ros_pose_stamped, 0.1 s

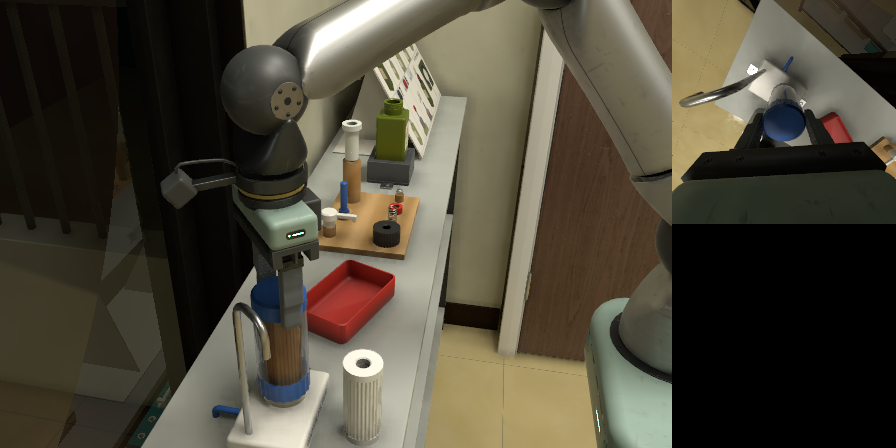R 507 232 157, 0 0 -100, 64 -77 0, 57. Camera 317 754 559, 21 -84 -49, -97 -23 -1
pose: {position: {x: 0.5075, y: 0.2315, z: 0.1566}, orientation: {x: -0.941, y: -0.340, z: -0.001, w: 0.000}}
gripper: {position: 0.0574}

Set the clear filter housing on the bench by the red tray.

pose: {position: {x: 0.5073, y: 0.2315, z: 0.1630}, orientation: {x: -0.949, y: -0.316, z: -0.001, w: 0.000}}
gripper: {position: 0.0472}
